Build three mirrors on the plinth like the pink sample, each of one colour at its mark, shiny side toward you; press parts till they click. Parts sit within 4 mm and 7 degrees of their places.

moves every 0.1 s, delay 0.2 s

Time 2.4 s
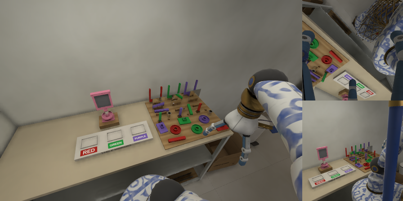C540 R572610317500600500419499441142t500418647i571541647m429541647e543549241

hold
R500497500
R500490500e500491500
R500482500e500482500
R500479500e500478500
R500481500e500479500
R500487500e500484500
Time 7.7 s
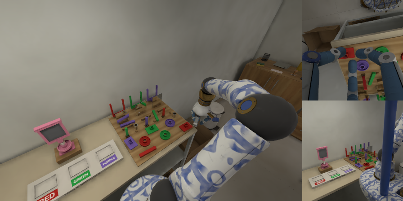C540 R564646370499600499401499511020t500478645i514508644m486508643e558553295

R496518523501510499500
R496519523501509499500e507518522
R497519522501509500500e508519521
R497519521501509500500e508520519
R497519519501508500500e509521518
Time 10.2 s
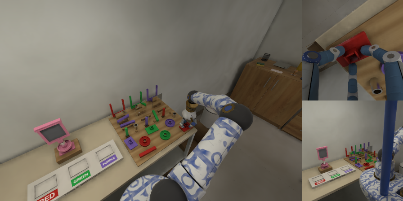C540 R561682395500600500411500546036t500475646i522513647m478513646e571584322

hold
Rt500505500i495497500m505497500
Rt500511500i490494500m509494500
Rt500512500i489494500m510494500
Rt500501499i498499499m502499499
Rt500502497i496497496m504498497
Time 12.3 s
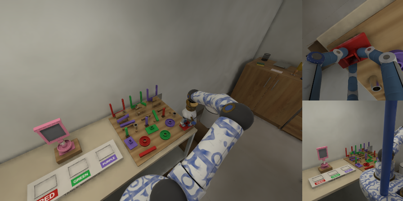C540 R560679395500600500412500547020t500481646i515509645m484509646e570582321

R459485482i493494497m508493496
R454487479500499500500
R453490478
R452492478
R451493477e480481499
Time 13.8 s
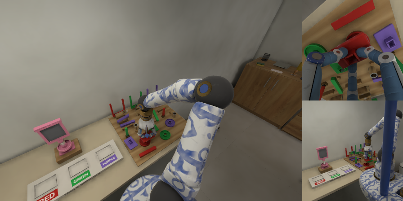C540 R490666362501600500411500545020t500481646i515508646m484509646e541556319

R451498478500499500500
R452498478
R452499478
R452499477
R452499477
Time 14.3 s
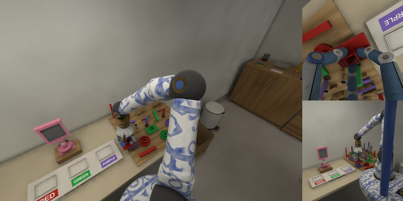C540 R464665349501600500410501544020t500481646i515508646m484509646e524554324

R452499477500499501500
R451499478
R452500478
R452501477
R452500477e465520510
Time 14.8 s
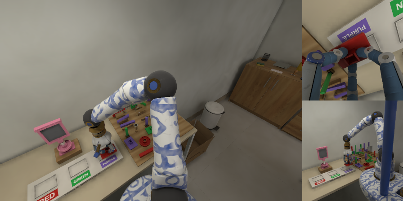C540 R437665337501600500410501543020t500481646i515508646m484509646e505558329

R451500477500499501500e467527514
R453501478t500508497i494496497m507492496e466528511
R461502481e472535516
R468502484500499501500e480557530
R475501488e484587539
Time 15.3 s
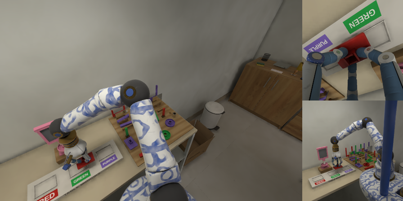C540 R411666324501600500409501542020t500481646i515508646m484508646e485569334

R484500496500501501500e490578528
Re497538511
R500499500501501501500
hold
hold
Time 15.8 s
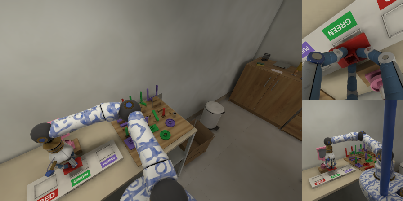C540 R400666319501600499409501542020t500481646i515508646m483508646e477601347

R501498501
R503493505
R506483512t500509496i495495497m508493495
R511472520501500501500e517478501
R516463525e525467499
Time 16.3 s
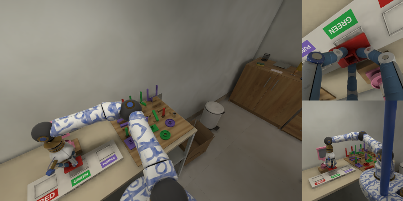C540 R401664321500600500410500543020t500481646i515508646m483508646e478600348

R522454529501500501500e531461496
R528446530501500501500e537456491
R534440529502499501500e542451484
R539436524502499501500e545447476
R542437517502498502500e546447467
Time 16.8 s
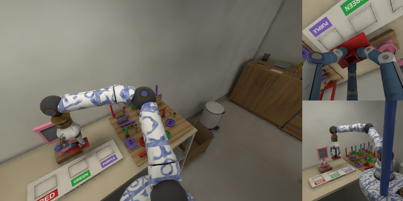C540 R412640336497600502410497543020t500481646i515508646m484508646e493583346

R543440509502497502500e544448457
R541446501502496501500e538450447
R534456494502496501500e529455441
R526468490502497501500e519462438
R518480488502498501500e508469439
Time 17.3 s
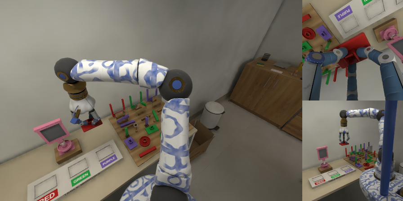C540 R435607341492599506408490537020t500481646i515508646m484508646e520550319

R511490489501498501500e499477445
R506497492501498501500i496496498m507493496e494484454
R503502494501499501500e492489464
R502504496e492493473
R501505497500500501500e492495481
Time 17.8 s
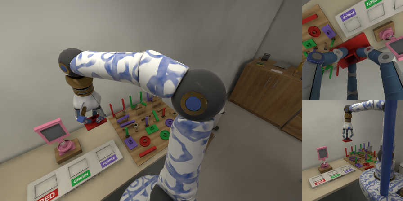C540 R441602337489599509407486534020t500481646i515508646m484508646e521540296

R500506498e494497486
R500506499501500501500e496498491
R500504500
hold
R500500500
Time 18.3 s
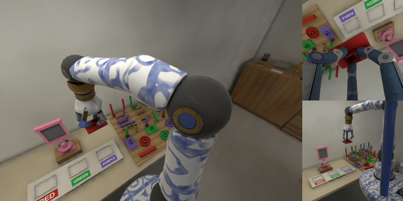C540 R441606335487599510407485533020t500481646i515508646m484508646e518537286

hold
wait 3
R498498500
R493495499
R488492497499501499500e478498486
R482490495e469498481
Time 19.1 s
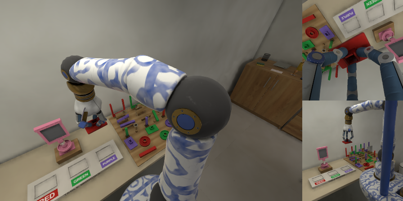C540 R439605335487599510407484533020t500481646i515508646m484508646e516537285

R474489493499501499500e462501480
R464489490499501498500e455504483
R453493485499501498500e451508489
R445503481498500498500e451511497
R441515477498499498500e453515503
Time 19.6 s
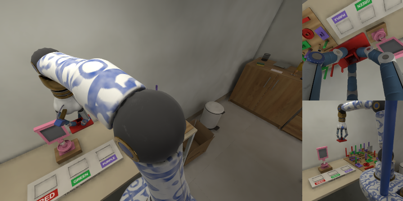C540 R426600331490599508407488536020t500481646i515508646m484508646e499537277

R439527475498499498500e455518508
R439539473498499499500e456521511
R442551473498499499500t499510496e457525513
R447561472498500498500e458529515
R453564472498502499500e461531515
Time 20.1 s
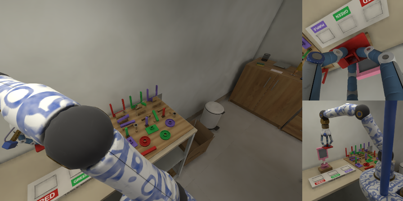C540 R394615318496600504406495535020t500481646i515508646m484508646e472547279

R462560475498503500500e467530512
R472551479498504500500e473527509
R480538484499504500500e481521507
R488525490499503501500e489514505
R494512495500502501500e495506502
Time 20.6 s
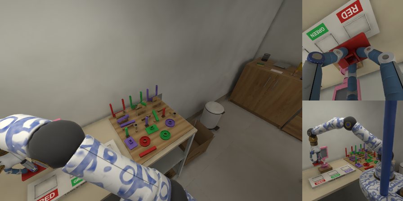C540 R373646305501600500408501540020t500481646i515508646m484508646e451564286

Re499501500
hold
hold
hold
R500510500
R499523501
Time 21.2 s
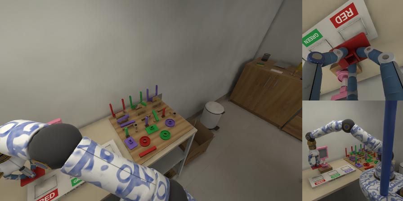C540 R371651303500600500409500542020t500481646i515508646m484508646e448568287

R498533502499500500500
R498538502
R498536501
R499529500
R499519500
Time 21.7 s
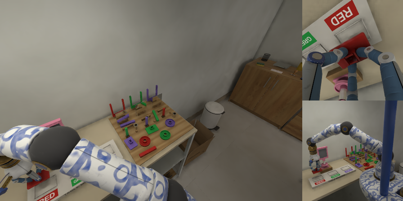C540 R370665303501600499409501542020t500481646i515508646m484508646e445573289

R500510500
R500504500
hold
hold
hold
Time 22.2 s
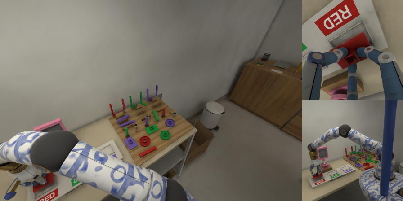C540 R369674303500600499409501542020t500481646i515508646m484508646e442577289

R500502497500501500500
R501505493499501500500
R501506493
R501506496
R500505499
R500504500
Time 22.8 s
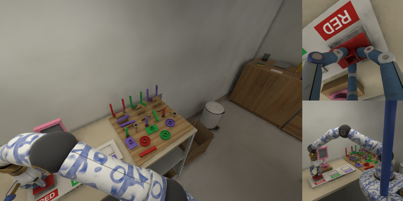C540 R370676301500600499410501543020t500481646i515508646m484508646e442577289

R500504500
R500505500
R500503500
R500502500
hold
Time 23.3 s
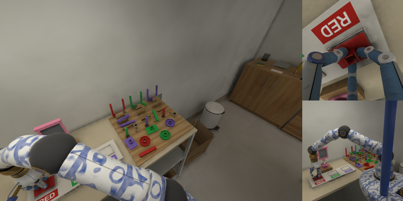C540 R370680301500600498410501543020t500481646i515508646m484508646e441579289

hold
R500500501
hold
R501499500500500499500
hold
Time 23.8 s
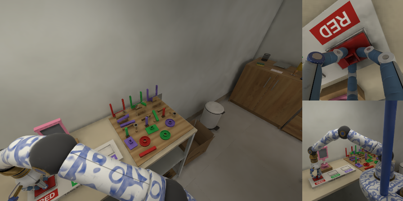C540 R370681301500600498410501543020t500481646i515508646m484508646e440579289

hold
R500500500
hold
Rt500505498i498498499m503496498
Rt500499500i499500500m501500500
Ri501500500m499500500
Rt500498500i502501500m499500500
Rt500498500i502501500m498501500
Rt500497500i503501500m498501500
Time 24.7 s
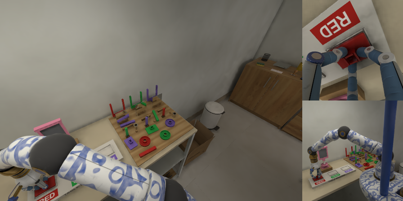C540 R370680301501600498410502543025t500479646i517509646m482510646e440580289

Ri502501500m497501500
Ri503502500m498501500
hold
Rm499501500
R500495500i501501500
R501487500
R506481504t500498500i502502500m498501500
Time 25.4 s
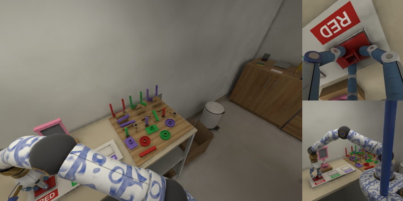C540 R370680301501600498410502543031t500476647i521511646m479511646e440580289

R515478510
R525479517500501500500m499501500
R535481523
R542483527500501500500
R545486529
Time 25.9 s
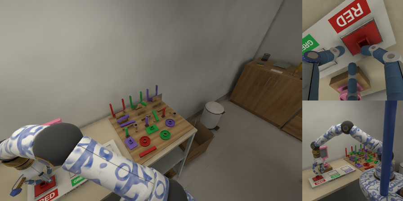C540 R378670306500600499410501543035t500474647i522513646m478512646e446571290

R546489530500501499500
R546490531
R546492531500501499500
R547493531
R547493531500501499500
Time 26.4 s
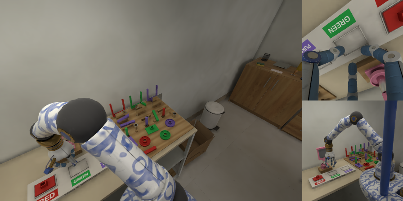C540 R402663322500600499411500545035t500474647i523513646m478513646e463556295

R546494531
R546495531501501499500
R546496531
R547497531500501499500
R547497531500502499500
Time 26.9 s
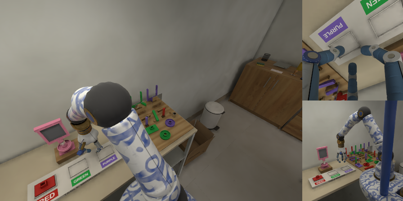C540 R427660339500600499411500546035t500474647i523513646m478513646e477548299

R547497531
R546498530
R546499531500501499500
R546501531
R547501531501501500500
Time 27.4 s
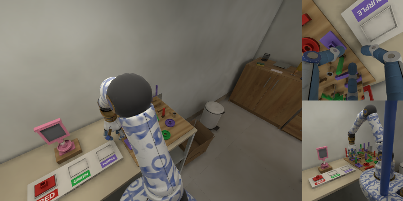C540 R453659356500600499412500548035t500474647i523513646m478513646e488546303

R547502531501501500500
R546503530
R546505531500502499500
R546508530
R545511529
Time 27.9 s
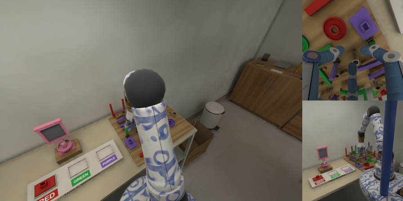C540 R478661373500600499413500550035t500474647i523513646m478513646e496547311

R541515527501501500500
R533519522
R522519515e502512517
R512518508e498510512
R504513503e499506507
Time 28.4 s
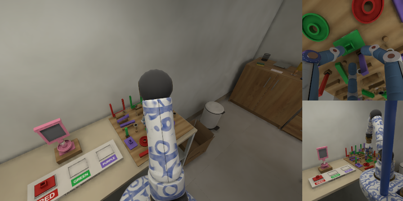C540 R499668387499600499414500551035t500474647i523513646m478513646e502554323

Re500502502
hold
hold
R498507500500501499500
R497514501
